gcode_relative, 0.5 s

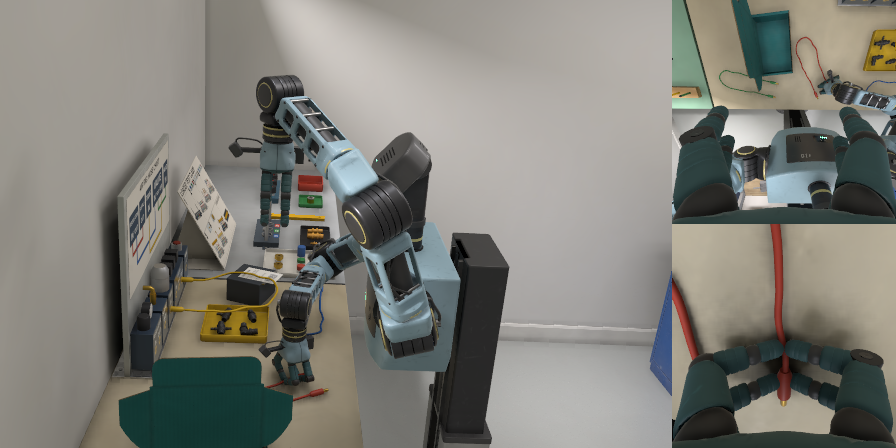R 282 -138 -8, 0 0 -100, 48 -88 0, 0, tips 19 -8 109, 19 8 109, -19 12 108, -19 -11 107. L 332 108 544, 0 0 -100, 0 -100 0, 112, tips 19 66 131, 19 -66 131, -19 -66 131, -19 66 131. Base. Camera 296 1476 1032, -6 -93 -35, -100 4 6

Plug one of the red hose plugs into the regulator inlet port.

T1 G91 G1 X3.9 Y-1.1 Z27.6 A0.0 B0.2 C4.6 S0.0
T1 M100 (index) 0.0 0.0 1.0
T1 M100 (ring) 0.0 -0.1 1.3
